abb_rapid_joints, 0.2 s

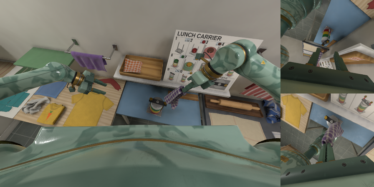R joints 38 63 -42 130 -130 106 -3, 316 -228 512, -2 31 -95, 44 -85 -29, 2. L joints 55 68 -81 110 121 -53 -49, 366 209 444, 5 -67 -74, 100 6 1, 45. Torso joints 669. Base. Camera 77 -1 909, 48 0 -88, -1 -100 0
T_ROB_R: MoveAbsJ [37.6,62.9,-42.4,129.7,-130.1,105.9,-3.3], vmax, fine, tool0;
T_ROB_R: g_MoveTo 2.0;
T_ROB_L: MoveAbsJ [55.3,68.0,-80.7,110.5,121.3,-53.2,-48.5], vmax, fine, tool0;
T_ROB_L: g_MoveTo 45.0;
Set_torso [668.9];
Set_base [0.0,0.0,0.0];

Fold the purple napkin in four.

T_ROB_R: MoveAbsJ [37.1,60.1,-41.2,129.6,-131.0,107.0,6.5], vmax, fine, tool0;
T_ROB_R: g_MoveTo 0.0;
T_ROB_L: MoveAbsJ [51.6,67.4,-79.6,109.5,123.8,-48.7,-54.3], vmax, fine, tool0;
Set_base [0.1,0.0,0.0];
